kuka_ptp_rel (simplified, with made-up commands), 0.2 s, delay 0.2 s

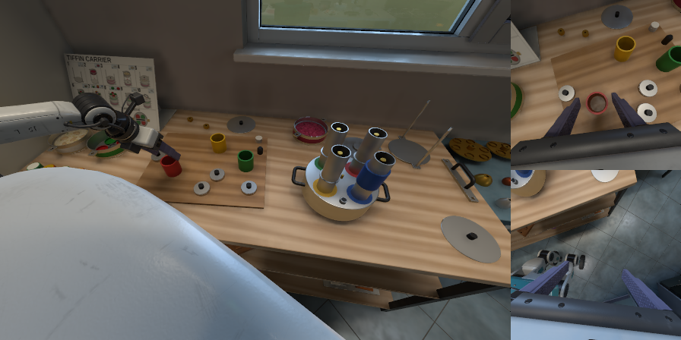R joints 18 108 8 132 -59 98 -138, 269 -349 305, 0 0 -100, 0 -100 0, 128. L joints 87 115 -105 117 -109 50 28, 336 574 101, 43 14 -89, 33 -95 0, 76. Torso joints 370. Base. Head 36 49. Camera 133 46 556, 53 39 -75, 59 -81 0

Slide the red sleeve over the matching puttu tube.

L: PTP_REL {A1 -0.72, A2 -0.94, A3 -2.29, A4 -0.85, A5 -1.66, A6 -2.72, A7 1.27}
